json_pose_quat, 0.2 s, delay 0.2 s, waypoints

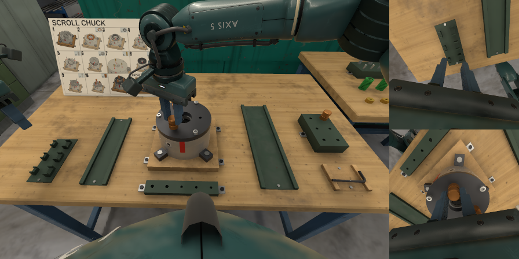R 438 67 1022, 0 0 -100, 47 88 0, 24. L 409 444 1027, 1 0 -100, -49 -87 -1, 29. Base. Head 2 47. Camera 109 2 1331, 68 2 -73, 3 -100 0
{"right": {"position": [0.438, 0.067, 1.022], "rotation": [0.000, 0.242, 0.970, 0.002], "gripper": 0.024}, "left": {"position": [0.409, 0.444, 1.027], "rotation": [0.003, -0.967, 0.254, -0.006], "gripper": 0.029}, "base": [0.000, 0.000, 0.000], "head": [0.028, 0.820]}

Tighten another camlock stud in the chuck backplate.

{"right": {"position": [0.436, 0.067, 1.022], "rotation": [-0.001, 0.654, 0.757, -0.004], "gripper": 0.013}, "left": {"position": [0.409, 0.443, 1.027], "rotation": [0.001, -0.967, 0.254, -0.007]}, "head": [0.039, 0.821]}
